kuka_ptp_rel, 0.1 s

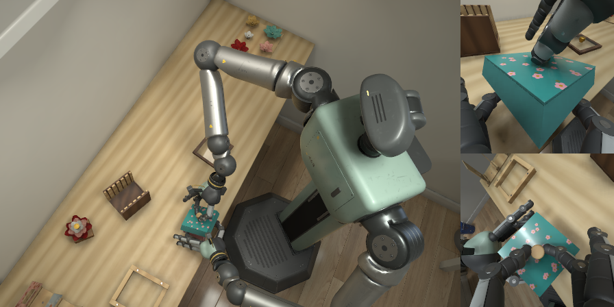R joints 71 54 -119 126 -10 -43 -142, 447 -107 131, 49 38 -78, 6 -91 -40, 15, tips 0 -17 144, 23 82 144, 0 16 146, -23 84 143. L joints 30 30 -64 85 -39 6 114, 447 -72 66, 3 -86 -50, -100 -4 0, 95, tips 0 57 145, 23 -103 129, 0 -56 147, -23 -99 133. Torso joints 909. Base. Camera 628 201 1494, -25 -33 -91, -92 38 12

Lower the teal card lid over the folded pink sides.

R: PTP_REL {A1 0.43, A2 -2.08, A3 0.53, A4 -0.14, A5 -4.12, A6 -2.72, A7 2.98}
R: GRIP(0.1)
L: GRIP(95.5)
